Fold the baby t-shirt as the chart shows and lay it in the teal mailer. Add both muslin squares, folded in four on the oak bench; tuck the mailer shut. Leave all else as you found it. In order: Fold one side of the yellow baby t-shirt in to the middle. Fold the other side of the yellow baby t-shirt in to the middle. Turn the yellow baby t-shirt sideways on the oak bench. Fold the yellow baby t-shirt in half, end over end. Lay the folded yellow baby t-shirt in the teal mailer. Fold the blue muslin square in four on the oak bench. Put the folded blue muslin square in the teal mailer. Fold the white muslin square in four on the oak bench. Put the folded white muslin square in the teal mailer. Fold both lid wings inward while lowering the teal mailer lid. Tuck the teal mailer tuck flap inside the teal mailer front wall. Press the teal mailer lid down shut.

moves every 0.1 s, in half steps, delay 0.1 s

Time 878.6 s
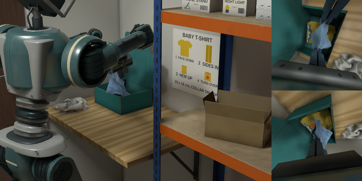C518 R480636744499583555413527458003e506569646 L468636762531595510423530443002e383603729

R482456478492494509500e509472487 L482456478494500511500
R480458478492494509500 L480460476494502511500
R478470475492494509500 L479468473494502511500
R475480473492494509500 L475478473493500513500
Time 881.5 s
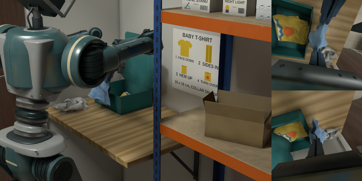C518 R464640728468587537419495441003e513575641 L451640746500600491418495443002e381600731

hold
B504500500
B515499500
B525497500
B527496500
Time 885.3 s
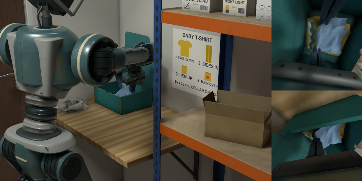C518 R496663757493587549414520453003e506591659 L484663775524597504421522443002e408604730

R516510511505504493500 L516508511503500493500
L509504506503500496500
hold
hold
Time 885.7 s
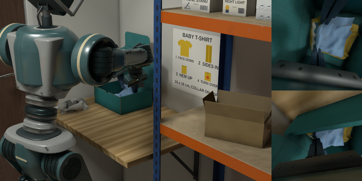C518 R498664758496586551414523455003e505592659 L486664776527596506422526443002e410604729

hold
hold
R500500500500500500528 L500500500500500500528
hold
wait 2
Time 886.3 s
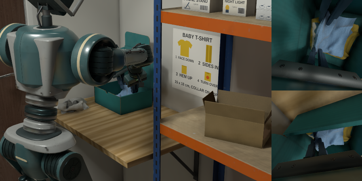C518 R498664758496586551414523455020e505592659 L486664776527596506422526443020e410604729

hold
hold
hold
hold
R504500503502502498500 L501500504503500496500
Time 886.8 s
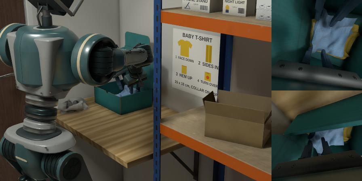C518 R498664758496586551414523455031e505592659 L486664776527596506422526443030e410604729

R511500508505506493500 L507500507506498491500
R516498511510508490500 L512498511511498486500
R516498513517510487500 L515498515514498482500
R517498509517510487500 L513496515512498482500
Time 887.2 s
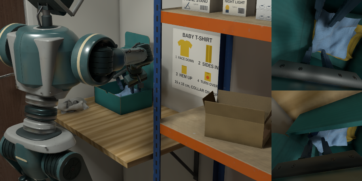C518 R501664760504583556413531461031e505590659 L488664778534593512425535444030e406607730

R511494506512508490500 L508494510509498485500
R506486501 L505486507506498491500
R501478496500502498500 L497478504
R500464492 L492464500500500500500
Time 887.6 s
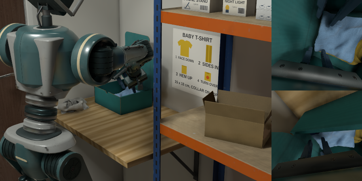C518 R502662761511578562414539467031e506586659 L489662780542589518429545445030e401609731

R494454489496500499500e513452494 L488452498
R492448486496498501500 L485448495497500504500e482474517
R489450486493496503500 L483450493495502505500
R487454485493496505500 L483454493495502507500
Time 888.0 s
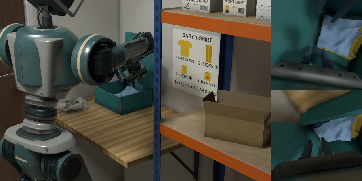C518 R501652758511579560414538466031e509576657 L486652779541590517428543445030e397604734

R483458482491494506500 L482458490494502509500
R481456482490494508500 L478458488492500511500
R481456482490494508500 L476456485491502513500
R481464484490494508500 L478462486492502511500
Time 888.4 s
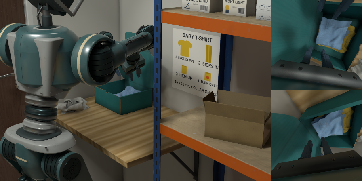C518 R498642755505583555414531460031e512571655 L482642777534593512425535444030e397599736

R482472486491494506500 L484470489492502509500
R487482491493496505500 L489482492495500507500
hold
hold
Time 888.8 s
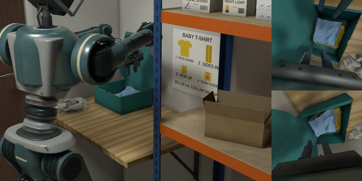C518 R494636752499587550414525455031e512569654 L479636775529596508423528443030e397597737

hold
hold
B497501499
B490502494
B479505488
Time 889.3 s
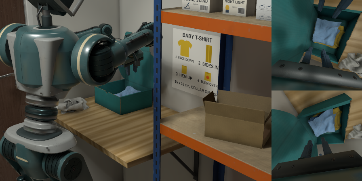C518 R494637752499587550414525456031e511569652 L479637774529596507423527443030e396597736

B467508482
L496496497 B458510477
B450512472
B444514468
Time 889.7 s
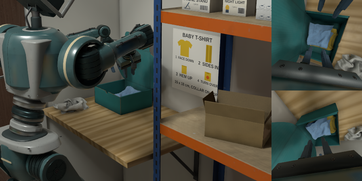C518 R489637737502587550411525461031e499569635 L475637760529596506419528448030e390597726

B439516465
B437517464
B437517464
R500500500 B439516465
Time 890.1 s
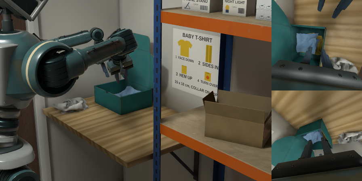C518 R478636708508587549407525472031e478569609 L466636733529596502414528458030e379597711

B442515467
B447513471
B455511475
B464509479
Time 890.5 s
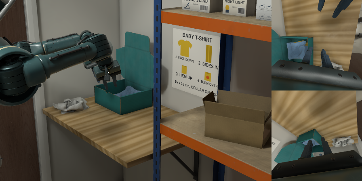C518 R467636689512586549405525479031e457569588 L458636715530595500411528465030e368597699

B474507484
B484504491
hold
hold
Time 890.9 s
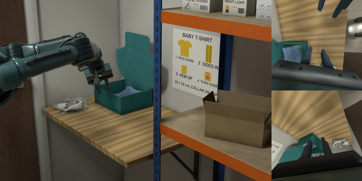C518 R461636681514586548405525483031e449569582 L453636707530595499409528469030e364597696

hold
hold
hold
hold
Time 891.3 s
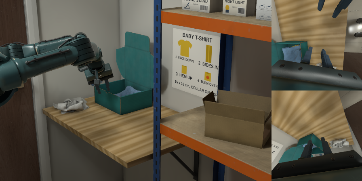C518 R462636681514587548405525483031e450569582 L454636707530596499409528469030e364597696

hold
hold
L500502498498498500500
L500510492496494497500
L499518484493490497500e493528497
